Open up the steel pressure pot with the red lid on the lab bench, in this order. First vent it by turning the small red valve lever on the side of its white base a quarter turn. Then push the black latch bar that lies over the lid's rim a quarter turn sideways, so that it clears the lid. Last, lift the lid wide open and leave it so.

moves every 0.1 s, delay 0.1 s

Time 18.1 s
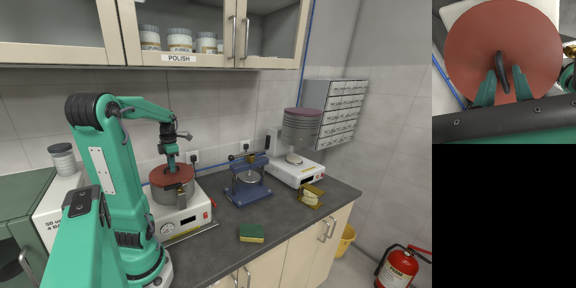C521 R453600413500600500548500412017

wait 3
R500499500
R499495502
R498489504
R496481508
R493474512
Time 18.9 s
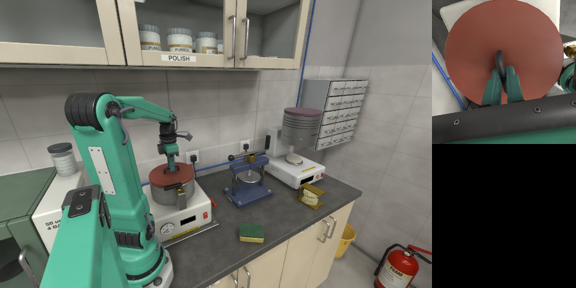C521 R453600414500600500548500412009

R492471515
R490472518502500500500
R489474520
R488476522
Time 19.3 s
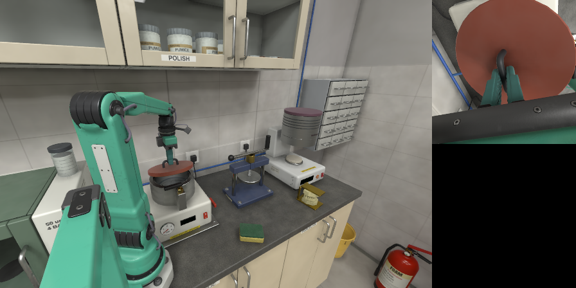C521 R451592417500600498547498412010

R488479523
R487481524
R488485522
R490489519
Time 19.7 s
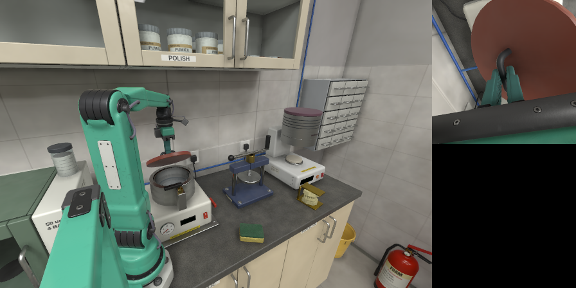C521 R448585423500600498547498411010

hold
R496496508
hold
hold
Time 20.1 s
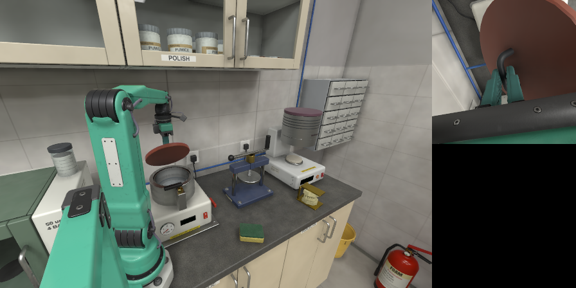C521 R446583427500600498546498411010

hold
R498498505502499500511
hold
hold
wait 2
